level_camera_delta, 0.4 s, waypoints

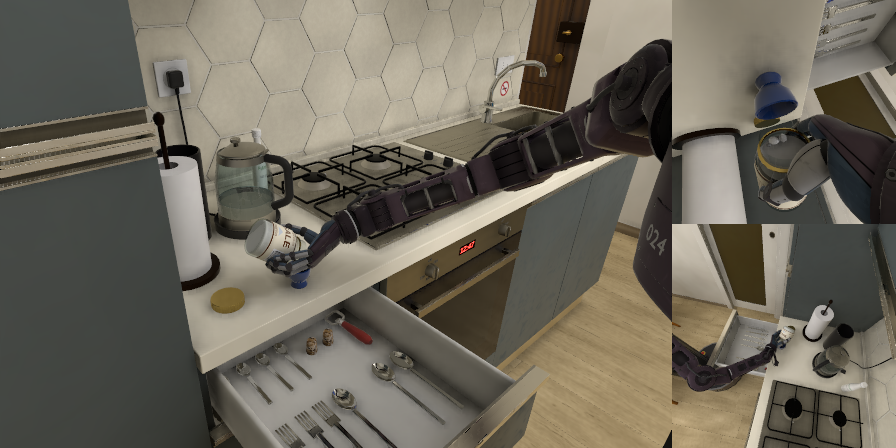R -108 440 744, -98 -12 13, -17 63 -76, 63, tips 14 4 105, 18 79 105, 4 80 105, -10 79 102, -23 75 91. Camera 1422, 0 47 88, 100 0 0

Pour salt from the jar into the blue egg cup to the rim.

R501499500499500504485t501531495i499481500m500488499r499494500l500500500
